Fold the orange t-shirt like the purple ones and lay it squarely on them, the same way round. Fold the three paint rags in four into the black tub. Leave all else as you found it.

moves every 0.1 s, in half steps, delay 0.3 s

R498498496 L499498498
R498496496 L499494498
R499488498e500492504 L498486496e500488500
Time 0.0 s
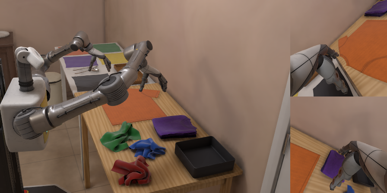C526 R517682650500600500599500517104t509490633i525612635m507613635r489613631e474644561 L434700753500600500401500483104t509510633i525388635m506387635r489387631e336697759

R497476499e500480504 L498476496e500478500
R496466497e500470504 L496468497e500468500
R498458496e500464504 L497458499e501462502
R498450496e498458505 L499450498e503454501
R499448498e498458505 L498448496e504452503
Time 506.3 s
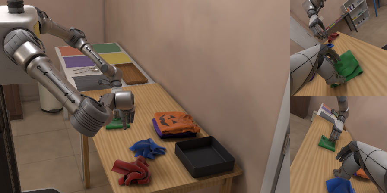C526 R486707598501600508510492599035t514525634i525576636m506577635r489577632e461635488 L469727658504599485476515596054t513484634i525414635m506414635r489413631e399642736

L493502492529500507500
L493502495526500506500e532500483
L493500495523500505500
L492502498518500504500
L494502501513502502500
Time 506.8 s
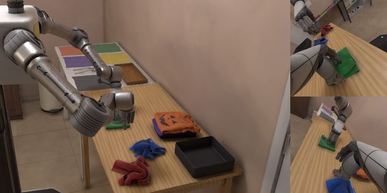C526 R486707598501600508510492599035t514525634i525576636m506577635r489577632e461635488 L467728658498600509476491597054t513484634i525414635m506414635r489413631e405642733

L494502506
L494500510
L492500515
L494500519
L494500522
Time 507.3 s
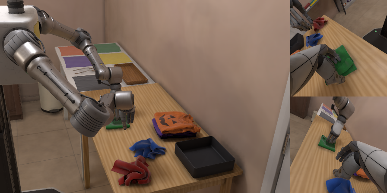C526 R486707598501600508510492599035t514525634i525576636m506577635r489577632e461635488 L465728658494597523477476594054t513484634i525414635m506414635r489413631e409642731

L494500522
L494498519
L493498517
L493496517
L493496517
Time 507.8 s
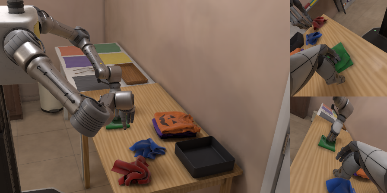C526 R486707598501600508510492599035t514525634i525576636m506577635r489577632e461635488 L464729663495597523477476594054t513484634i525414635m506414635r489413631e407640733

L493496517
L493498517
L494498519
L493498520
L493498520
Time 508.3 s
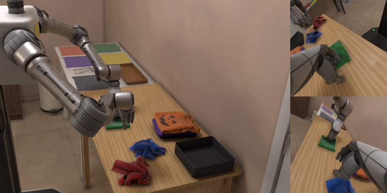C526 R486707598501600508510492599035t514525634i525576636m506577635r489577632e461635488 L463728668495597523477476594054t513484634i525414635m506414635r489413631e404638736

L493498520
L494500522
L493500520
L493500520
L494498519
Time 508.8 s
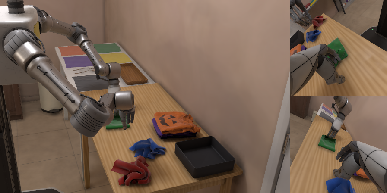C526 R486707598501600508510492599035t514525634i525576636m506577635r489577632e461635488 L462728674495597523477476594054t513484634i525414635m506414635r489413631e402635738

L493494517
L494488515t500499500i500501500m500501500r500501500
L494480515
L494472515t500498500m500501500r500502500
L494470510t500496500i500501500
